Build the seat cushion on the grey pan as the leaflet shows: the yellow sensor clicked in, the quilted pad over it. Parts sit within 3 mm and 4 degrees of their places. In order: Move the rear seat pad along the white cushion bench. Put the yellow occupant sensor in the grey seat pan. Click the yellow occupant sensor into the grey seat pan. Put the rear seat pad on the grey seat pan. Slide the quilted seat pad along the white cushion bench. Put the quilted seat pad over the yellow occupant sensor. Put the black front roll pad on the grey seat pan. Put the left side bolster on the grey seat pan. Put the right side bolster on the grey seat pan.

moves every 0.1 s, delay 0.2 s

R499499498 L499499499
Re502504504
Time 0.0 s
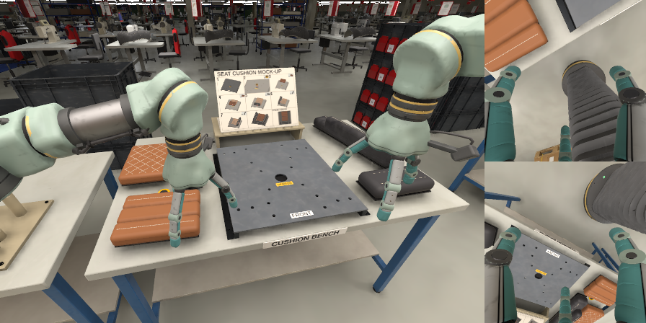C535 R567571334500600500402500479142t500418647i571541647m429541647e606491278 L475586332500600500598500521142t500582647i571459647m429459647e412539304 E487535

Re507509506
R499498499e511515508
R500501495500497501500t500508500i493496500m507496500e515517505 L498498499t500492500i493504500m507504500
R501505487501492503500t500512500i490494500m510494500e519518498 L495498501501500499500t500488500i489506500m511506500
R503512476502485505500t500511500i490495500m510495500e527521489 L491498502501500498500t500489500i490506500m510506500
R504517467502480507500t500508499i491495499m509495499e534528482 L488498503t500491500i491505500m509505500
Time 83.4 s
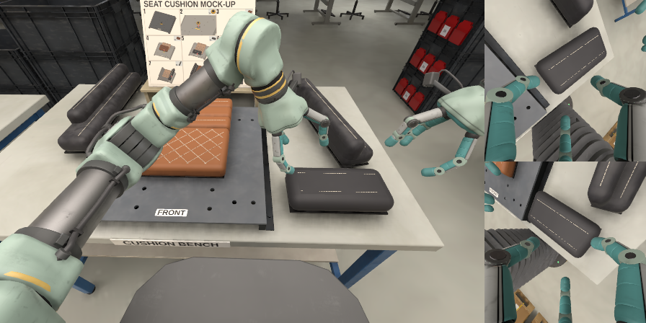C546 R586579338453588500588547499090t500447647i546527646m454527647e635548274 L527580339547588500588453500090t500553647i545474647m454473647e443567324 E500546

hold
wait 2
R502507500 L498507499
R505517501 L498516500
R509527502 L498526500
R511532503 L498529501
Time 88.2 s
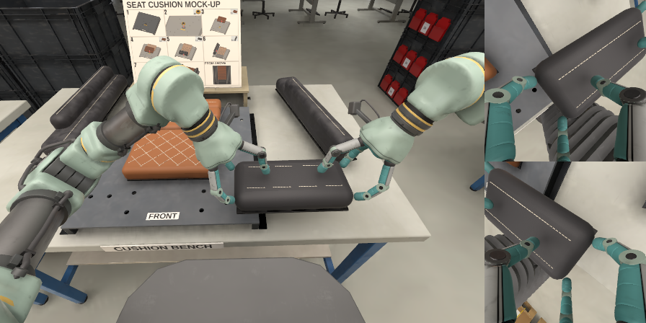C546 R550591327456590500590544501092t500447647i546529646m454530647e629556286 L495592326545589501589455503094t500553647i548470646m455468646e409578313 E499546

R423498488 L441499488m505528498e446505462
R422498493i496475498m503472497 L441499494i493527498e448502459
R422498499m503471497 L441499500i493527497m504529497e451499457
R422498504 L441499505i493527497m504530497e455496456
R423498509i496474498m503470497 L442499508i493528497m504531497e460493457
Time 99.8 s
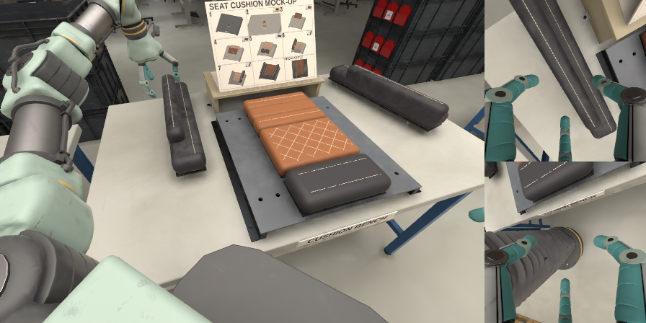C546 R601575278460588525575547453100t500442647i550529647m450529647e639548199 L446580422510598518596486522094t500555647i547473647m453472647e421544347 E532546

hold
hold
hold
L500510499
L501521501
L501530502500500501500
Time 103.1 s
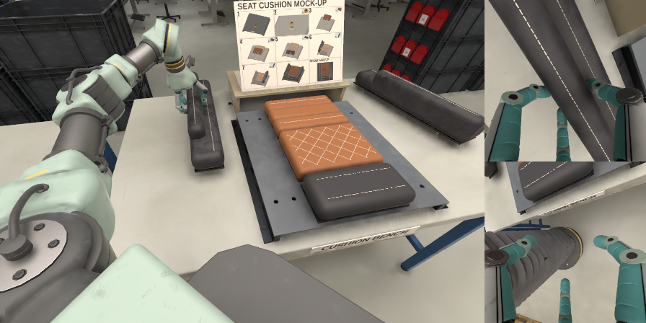C546 R602575274461588527573547450100t500442647i550529647m450529647e637548193 L454605425510598518597487518043t500544646i511481640m489480639e423557349 E534546

L500487498t500453478i494531489m504530491
L500476498t500455479i497531490m501530492
L500466499t500457480i501531491m498530493
L500464498t500459482i505531493m494530495
L501474497t500461484i509530495m490529497
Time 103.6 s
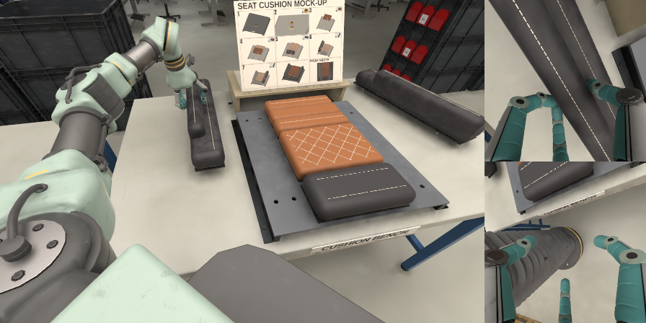C546 R602575274461588527573547450100t500442647i550529647m450529647e637548193 L454601425509598517597487519040t500544646i506481639m494481638e424554349 E534546

L501483497t500461485i511530496m488529498
Li512530496m487530497
hold
hold
L504494487500501500500t500462485i512530496m487529497
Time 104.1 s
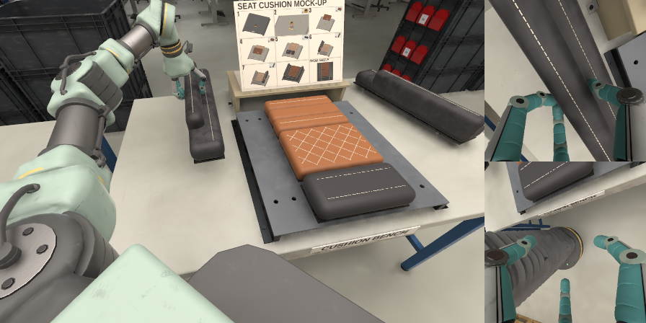C546 R602575274461588527573547450100t500442647i550529647m450529647e637548193 L454594425509598518597487519041t500545646i508482640m492482640e424551349 E534546

L507492474
L512490458500500501500
L514490447500500501500
L517489439499500501500t500461484i510530495m489530496
L519489435499500501500
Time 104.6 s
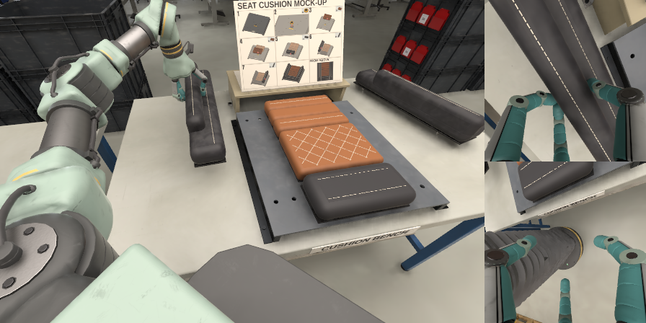C546 R602575274461588527573547450100t500442647i550529647m450529647e637548193 L456592416508598517598489518041t500545646i508482640m491482640e415552345 E534546

L520488434499500501500t500459483i509531494m490530495
L521489434499500501500
L525489437498500501500
Re500499502 L532489441e505503503
L543490450
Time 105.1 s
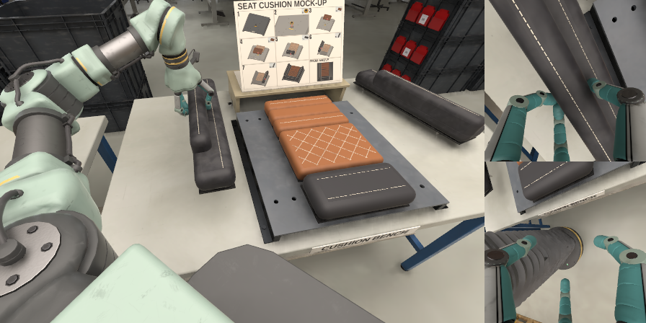C546 R602575274461588527573547450100t500442647i550529647m450529647e637548193 L464589389505598517598491518041t500545646i509482640m491482640e406552340 E534546

L552492459
L557494473
L558495484
L554496496e548494522
Re500501503 L551497504
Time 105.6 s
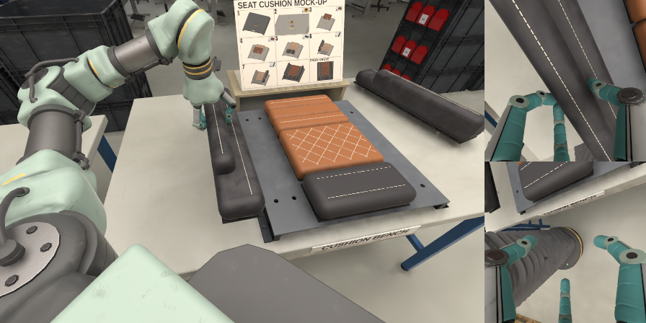C546 R602575274461588527573547450100t500442647i550529647m450529647e637547193 L484586371505599515598493518041t500545646i509482640m491482640e419552347 E534546

L547499509
L543504511
L531509510
L519514507
L506514503
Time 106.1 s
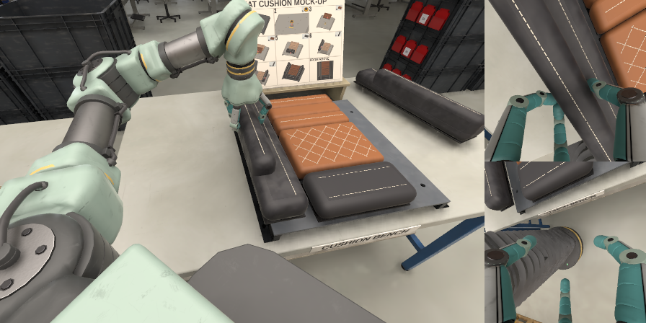C546 R602574274461588527573547450100t500442647i550529647m450529647e637547193 L505587373504599515598493518041t500545646i509482640m491482640e437551353 E534546

hold
hold
hold
L500496499
L501497499
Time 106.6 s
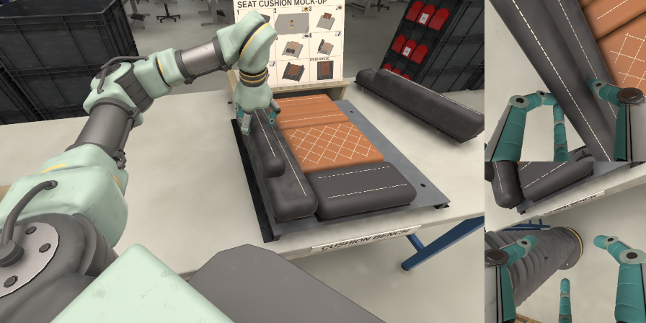C546 R602574274461588527573547450100t500442647i550529647m450529647e637547193 L508592375505599515598493518041t500545646i509482640m491482640e439553353 E534546

L504499500501501500500
L507501501
L507505501e510499502
L505507501501500500500e505498501
L501509499
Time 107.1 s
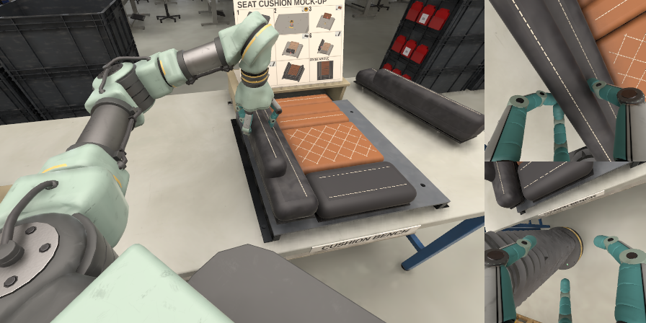C546 R602574274461588527573547450100t500442647i550529647m450529647e637547193 L510593375504599516598493517041t500545646i509482640m491482640e441554354 E534546

L500509499
L499512498
L499512499
L499508499
Lt500459485i486521486m514521486
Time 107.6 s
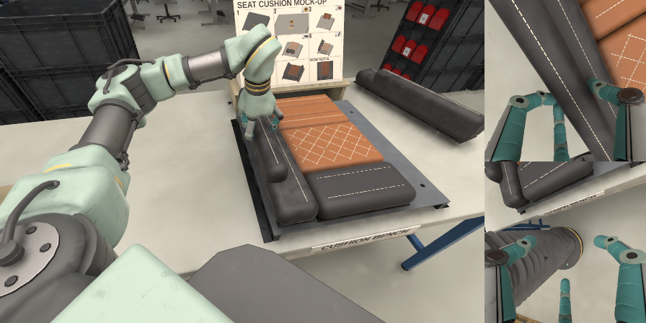C546 R602574274461588527573547450100t500442647i550529647m450529647e637547193 L510598375504599516598493517041t500545646i508482640m491482640e440556354 E534546

hold
Lt500458483i485522484m515521485
L499499499t500459484i488522486m512522487
L499501499500500501500t500469491i489514491m511514491
Lt500489498i497506498m503506498
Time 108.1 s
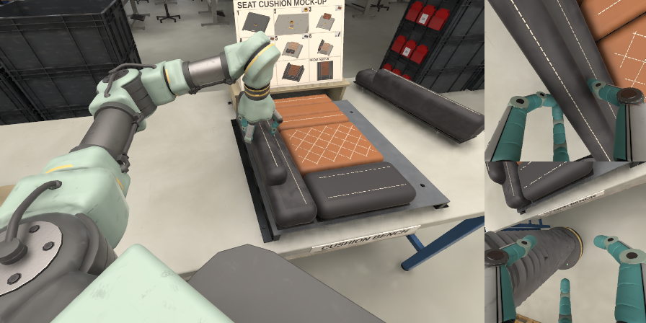C546 R602574274461588527573547450100t500442647i550529647m450529647e637547193 L510600376504599516598493517041t500545646i507481639m493481639e440556354 E534546

Lt500501500i501500500m499500500
Lt500503500i502500500m498500500
Lt500503500i503499500m497499500
Lt500503500i504498501m496498501
Lt500511501i527492506m473492506
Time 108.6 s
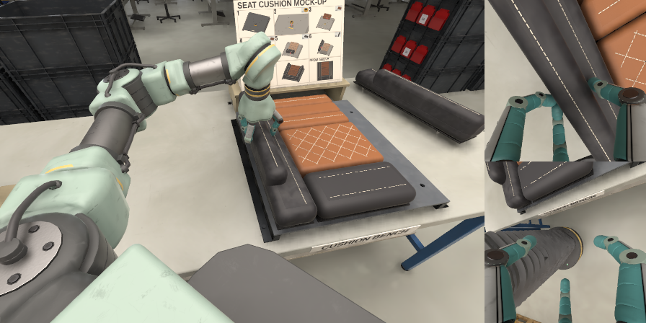C546 R602574274461588527573547450100t500442647i550529647m450529647e637547194 L510600376504599516598494517045t500548646i508480639m492480639e440556354 E534546

Lt500519501i536489507m464489507
Lt500516500i534491505m466491505
Lt500506499i521496501m479496501
Lt500498500i511499500m489499500
Lt500495500
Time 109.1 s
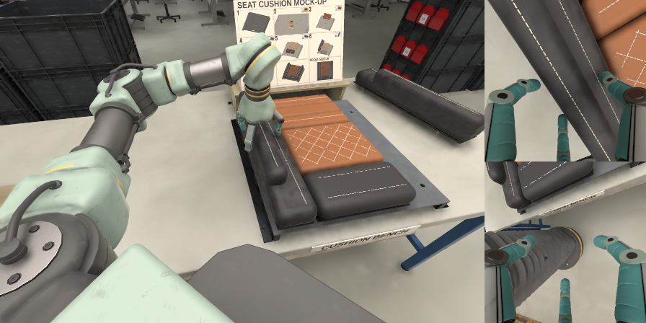C546 R602574274461588527573547450100t500442647i550529647m450529647e637547193 L510601376503599516598494517102t500566647i546470647m454470647e440556354 E534546

Lt500495500
hold
Li501500500m499500500
L499498499
L499497499
L499496500
L500495500
L500494500
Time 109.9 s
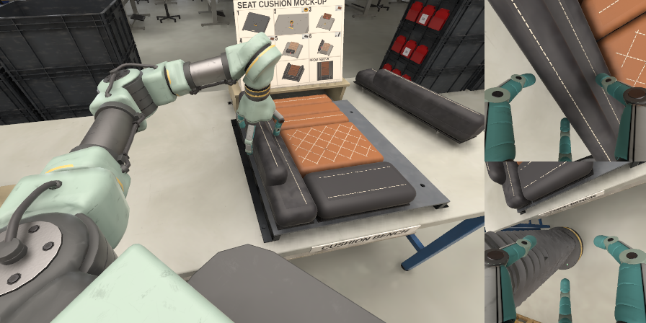C546 R602574274461588527573547450100t500442647i550529647m450529647e637547193 L510600376503599516598494517104t500560646i551470647m448470647e440556354 E534546

L500493499
L499492499
L499492499
L499494499
hold
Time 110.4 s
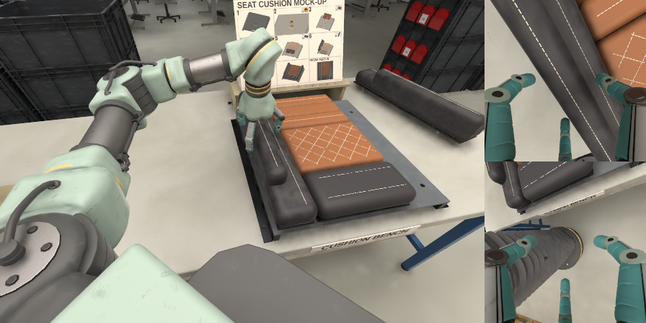C546 R602574274461588527573547450100t500442647i550529647m450529647e637547193 L511598376503599516598494517104t500560646i551470647m448470647e441555354 E534546

L499498499
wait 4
L498499500
hold
hold
hold
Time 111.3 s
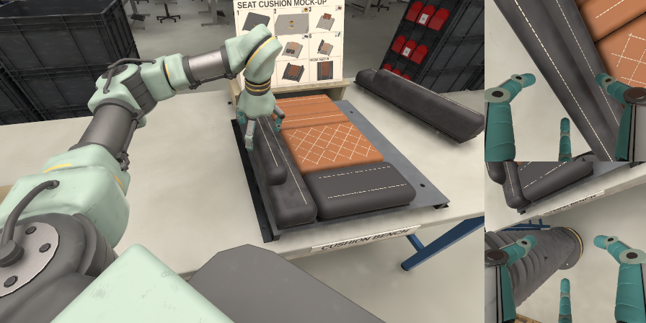C546 R602574274461588527573547450100t500442647i550529647m450529647e637547193 L510597376503599516598494517104t500560646i551470647m448470647e440554354 E534546

L499489500t500495500i497502500m503502500
L499479501t500493500i493504500m508505500
L497468509499498499500t500477498i472516496m528516496
L494466519498496498500t500499500i495503500m505503500
L490470535497494496500i506497500m494496500
L487478546496492495500
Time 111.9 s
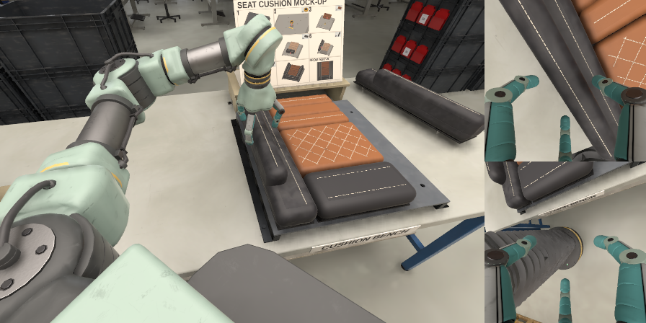C546 R602574274461588527573547450100t500442647i550529647m450529647e637547193 L510590378504599516598494519070t500546646i536479646m464479646e441549354 E534546

L485484554495491495500
L484486555495490495500
L485487552495491496500m499500500
L486488547496491496500
L489490538497493497500
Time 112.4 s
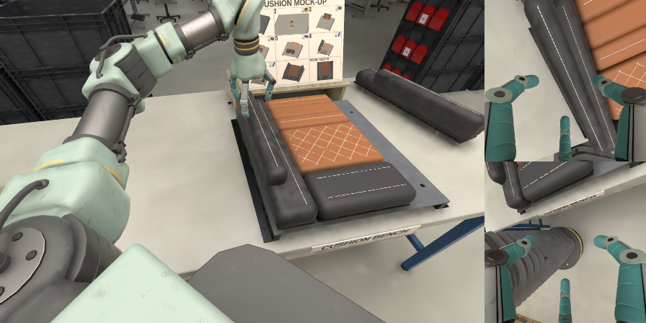C546 R602574274461588527573547450100t500442647i550529647m450529647e637547193 L505582398509599509594489531094t500555646i547473647m453472646e445543354 E534546

L491492530498494498500
L494495517
hold
hold
L499498499
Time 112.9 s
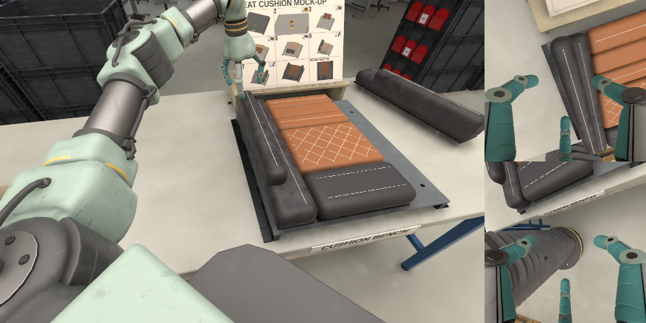C546 R602574274461588527573547450100t500442647i550529647m450529647e637547193 L501579412512599505591487540094t500555646i547473646m453473646e453539354 E534546

hold
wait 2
B502497500
L499499498500500499500 B507493500
B512488500
B517483500
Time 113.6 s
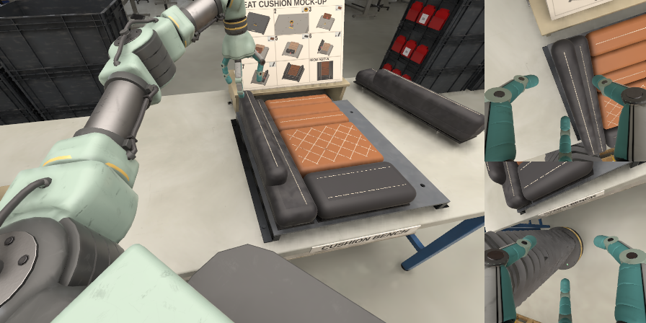C546 R602574274462588527573547450100t500442647i550529647m450529647e638547193 L501579412512599506591487540094t500555646i547473646m453473646e455539355 E534546

B522477500
B527472500
B532467500
B536463499
B539460499
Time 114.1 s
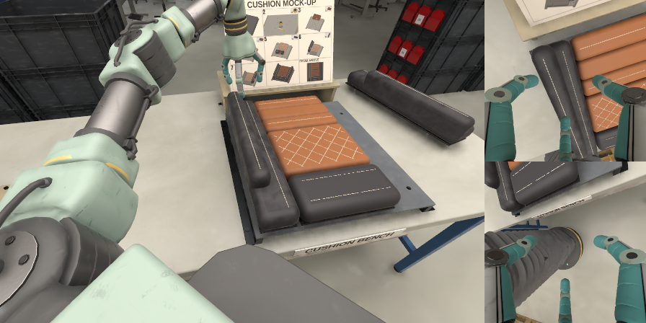C546 R603574274462588527573547450100t500442647i550529647m450529647e640547194 L502579412512599505591487540094t500555646i547473646m453473646e456539355 E534546

B542457499
B546453500
B549450500
B551448500
B552446499
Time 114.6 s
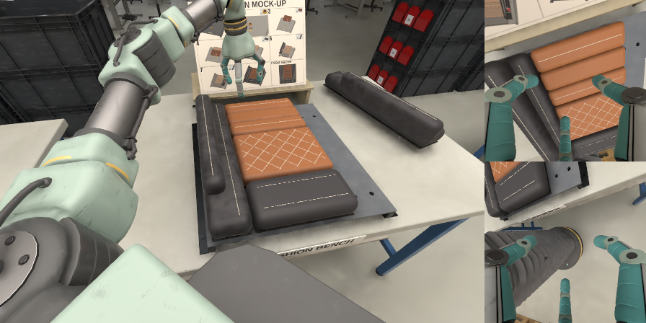C546 R603574274462588527573547450100t500442647i550529647m450529647e641547194 L501579412512599506591486540094t500555646i547473646m453473646e457539355 E534546

B553444499
B554444499
B555444500
B555444500
B554444500
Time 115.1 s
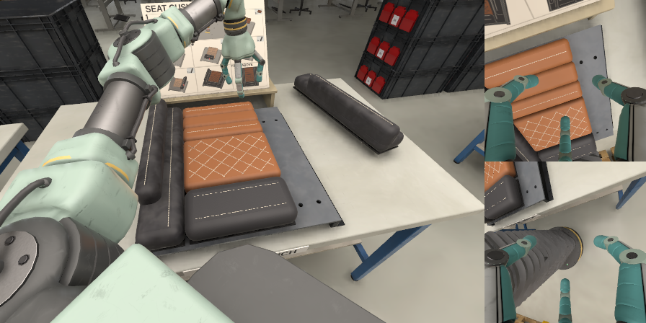C546 R602574274461588527573547450100t500442647i550529647m450529647e641547194 L501579412512599506591487540094t500555646i547473646m453473646e457539355 E534546

B552446499
B550448499
B548451500
B546453500
B543456500
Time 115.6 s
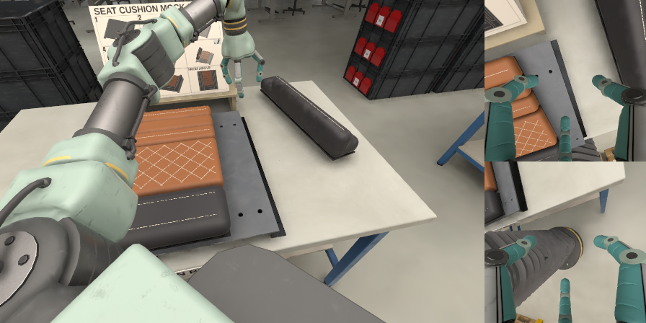C546 R602575274461588527573547450100t500442647i550529647m450529647e640547194 L501579412512599506591487540094t500555646i547473646m453473646e455539355 E534546

B539460499
B535464500
B531468500
B527472500
B522477499
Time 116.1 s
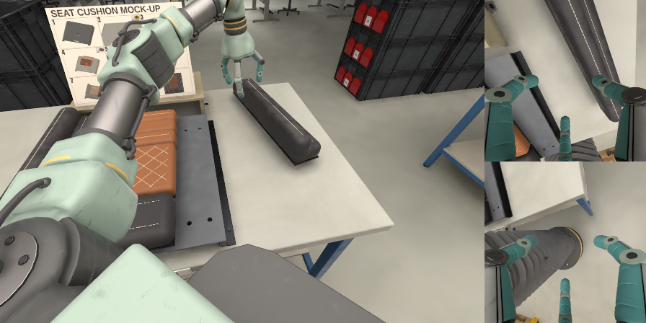C546 R602575274461588527573547450100t500442647i550529647m450529647e638547193 L501579412512599506591487540094t500555646i547473646m453473646e454539355 E534546

B517482499
B512488500
B507493500
hold
hold
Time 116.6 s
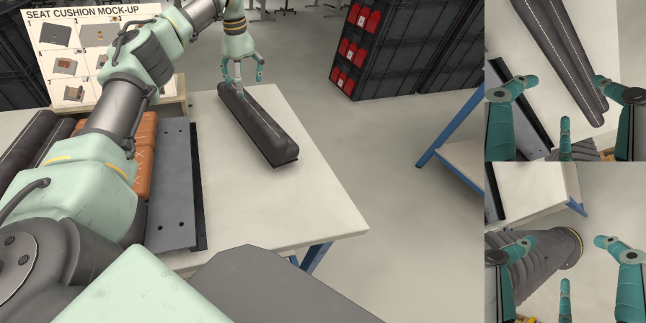C546 R602575274461588527573547450100t500442647i550529647m450529647e636547193 L501578412512599506591487540094t500555646i547473646m453473646e452539354 E534546

hold
hold
hold
L500507502
L500514504
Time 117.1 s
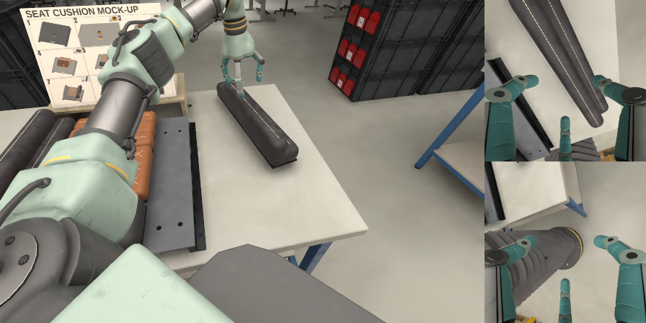C546 R602574274461588527573547450100t500442647i550529647m450529647e637547193 L501579412512599506591487540094t500555646i547473646m453473646e453539355 E534546

L499523507
L500527508
L500527508
L500522506
L500513503
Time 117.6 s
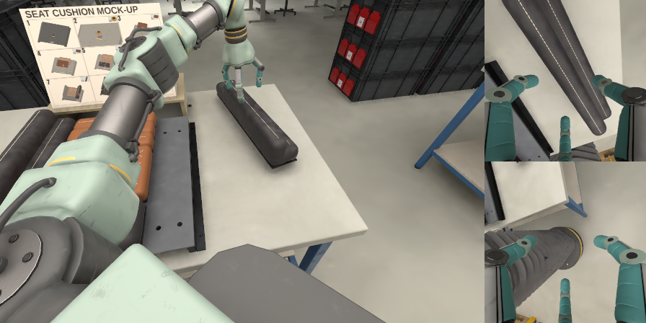C546 R602574274461588527573547450100t500442647i550529647m450529647e637547193 L501587415512599505591487540094t500555646i547473646m453473646e455544355 E534546

hold
hold
hold
hold
hold
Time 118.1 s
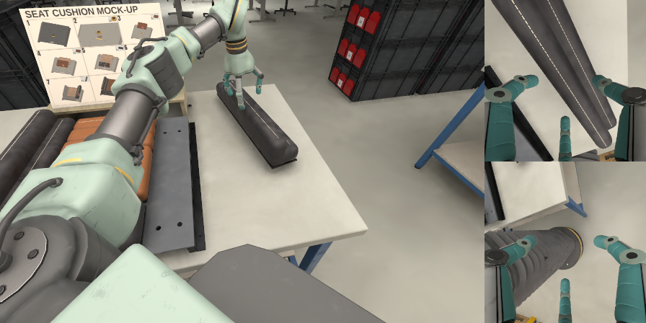C546 R602574274461588527573547450100t500442647i550529647m450529647e637547193 L501592417512599506591487540094t500555646i547473646m453473646e456546355 E534546

L499509499
L499519498
L498527498
L498528498
L499525498500499500500
L499521498
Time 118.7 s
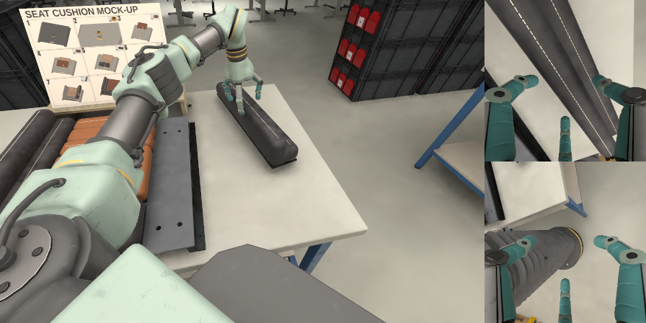C546 R602574274461588527573547450100t500442647i550529647m450529647e637547193 L501599417512599505591487540094t500555646i547473646m453473646e454551355 E534546

L499512499
L499505499
hold
hold
hold
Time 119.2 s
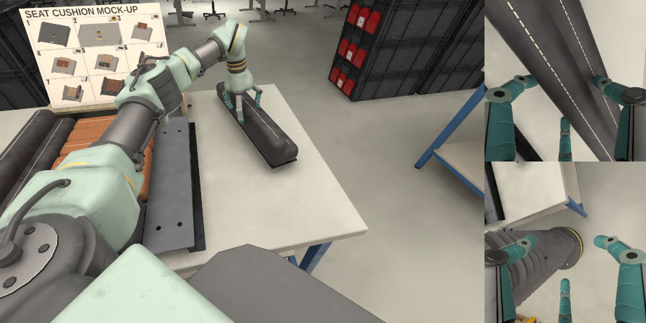C546 R602574274461588527573547450100t500442647i550529647m450529647e637547193 L501605416512599505590487541094t500555646i547473646m453473646e454554355 E534546

Lt500495500i496502500m504502500
Lt500488500i489506500m511506500
Lt500488500
Lt500488500i490506500m510506500
Lt500501500i490506500m510506500
Lt500491499i489507498m511507498
Lt500471491i469519486m531520486
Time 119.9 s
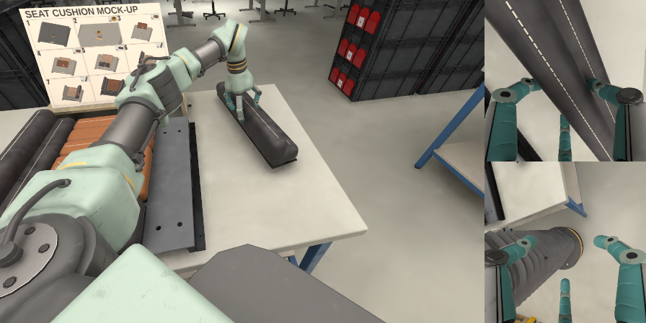C546 R602574274461588527573547450100t500442647i550529647m450529647e637547193 L501605416512599505590487541072t500545647i537478647m463477647e454554355 E534546

Lt500453479i456527469m544528469
Lt500450474i459529467m541529467
Lt500445469i472532474m529532473
L499496498t500448473i478528477m522528477
L499488498t500448474i479528479m521528479
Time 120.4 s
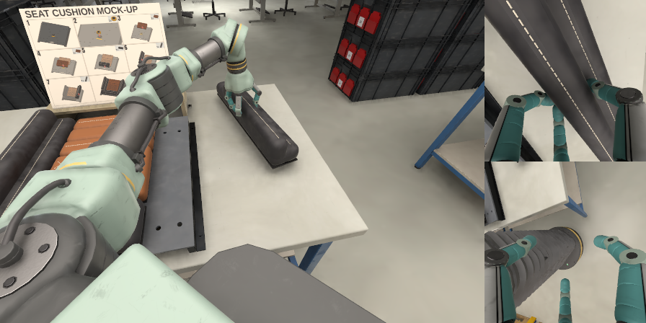C546 R602574274461588527573547450100t500442647i550529647m450529647e637547193 L501605416512599505590487541040t500544646i506481637m494481637e454554355 E534546

L499478499t500450476i480527480m520527480
L500462499t500452479i483526483m518526482
L500451498t500456482i486524486m514524485
L500444497t500460485i490522489m510522489
L500444497t500463488i493520493m507520492
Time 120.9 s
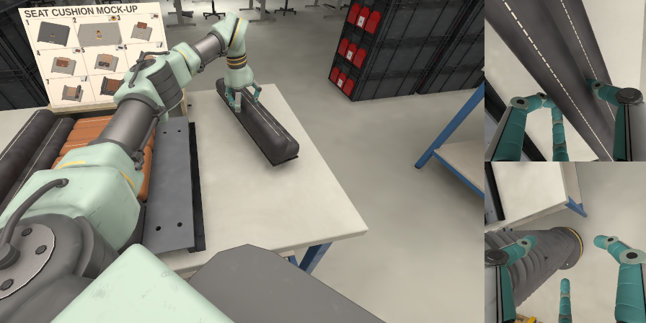C546 R602574274461588527573547450100t500442647i550529647m450529647e637547193 L501598416511599505590487541040t500544646i505481639m494481639e455548355 E534546

L500452498t500466489i496519494m505519494
L499462498t500467490i498518495m503518495
L499477498t500469491i499517496m502517496
L499487498t500470491i500516497m500516496
Lt500470492m500516497
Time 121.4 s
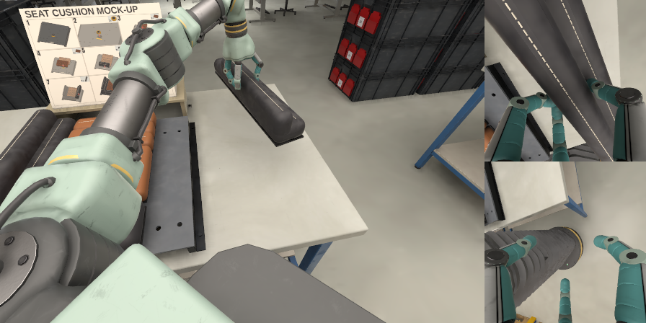C546 R602574274461588527573547450100t500442647i550529647m450529647e637547193 L501579416512599505590487541041t500544647i506481639m494481640e459536354 E534546

Lt500471492i500515497
Lt500470492i500516497
hold
hold
L499497497t500471492i501515498m499515498
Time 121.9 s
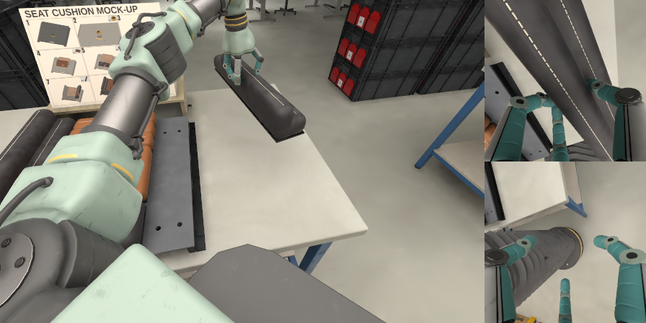C546 R602574274461588527573547450100t500442647i550529647m450529647e637547193 L501578416512599505590487541041t500544647i507480639m493480640e459536354 E534546

L499497496t500472492i502515498
Lt500473492m498514498
Lt500474493i503514499m497514499
hold
hold
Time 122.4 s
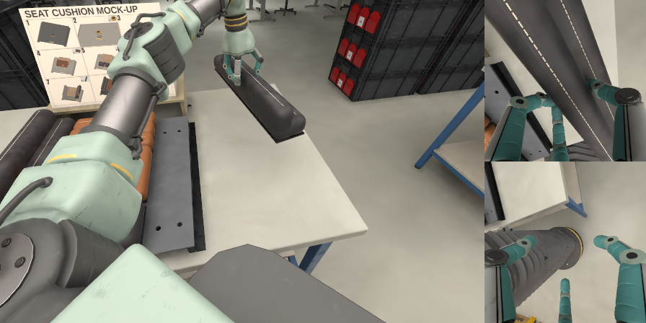C546 R602574274461588527573547450100t500442647i550529647m450529647e637547193 L501578416512599505590487541042t500544647i507480640m493480640e458536354 E534546

L499496489500496499500
L499496479500491499500
L497495466500486499500e465514501
L496495458501482499500
L496495453500479499500
L497495452500477499500
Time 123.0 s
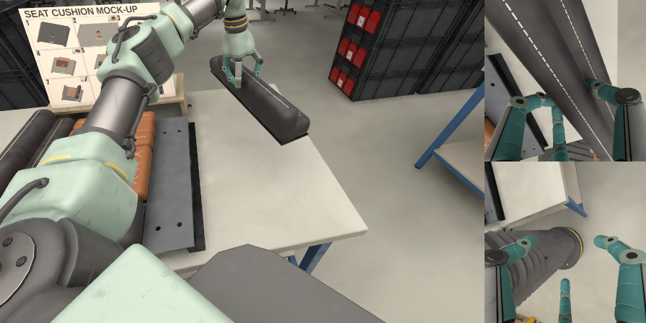C546 R602574274461588527573547450100t500442647i550529647m450529647e637547193 L501577409511599506586487550042t500544647i507480640m493480640e447540354 E534546

L498495454499477499500
L498494456500477499500
L497495459500477499500e485502497
L497495461500477499500i503514499e487501497
L496495464499477499500e489498497
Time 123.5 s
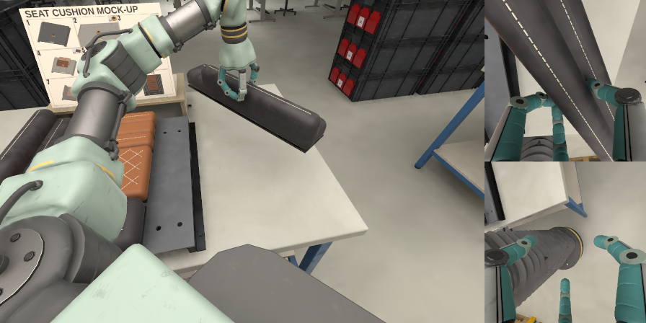C546 R602574274461588527573547450100t500442647i550529647m450529647e637547193 L499577390509599510564486576042t500544647i507480640m493480640e435544352 E534546

L497495466499477499500e491496497
L496495469499477499500e494497498
L497496471500477499500e495496498
L496496473500477499500e495495498
L496496475500477499500e496493498
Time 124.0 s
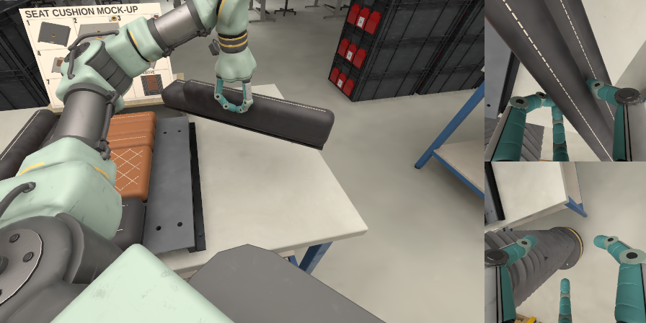C546 R602574274461588527573547450100t500442647i550529647m450529647e637547193 L498576376506599512535487593042t500544647i507480640m493480640e431543351 E534546

L495495478500477499500e496493498
L495495480500478499500e499495499
L494496482500478500500e500494499
L494496484500477500500e499494499
L494496486500477500500e500493499
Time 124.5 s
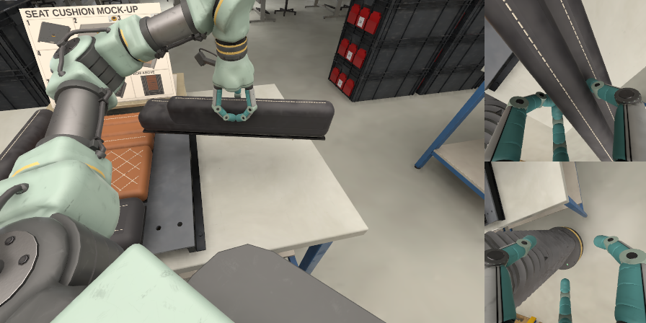C546 R602574274461588527573547450100t500442647i550529647m450529647e637547193 L496575366503599513501487599042t500544647i507480640m493480640e429541350 E534546

L493496488500477500500e499494499
L493496490500477500500e498495499
L492497492500477500500e498496499
L491497494500477500500e497494498
L491497496500478500500e496495498
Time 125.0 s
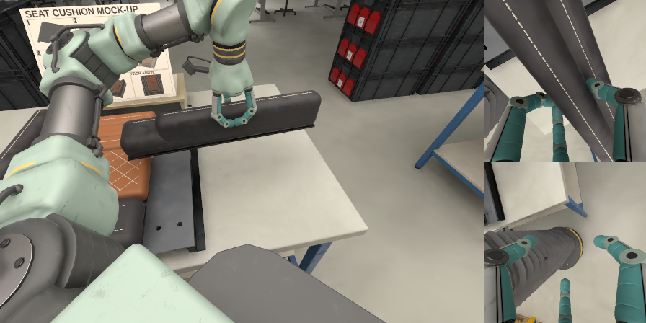C546 R602574274461588527573547450100t500442647i550529647m450529647e637547193 L493575361498599513468488594042t500544647i507480640m493480640e427538350 E534546

L490496498500478500500e496496498
L490497500500478500500e495497498
L489497502500477500500e495497498
L488497503501477500500e494495497
L488496504501477500500e493496497
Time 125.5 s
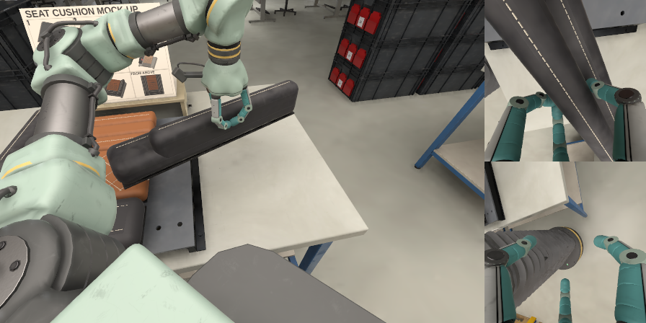C546 R602574274461588527573547450100t500442647i550529647m450529647e637547193 L489575360495599510438489578042t500544647i507480640m493480640e425537348 E534546

L487497504501477500500e493498497
L487497505500477500500e493498497
L486497505500477500500e494497497
L486496506500478500500e494497497
L485497505500478500500e493500497
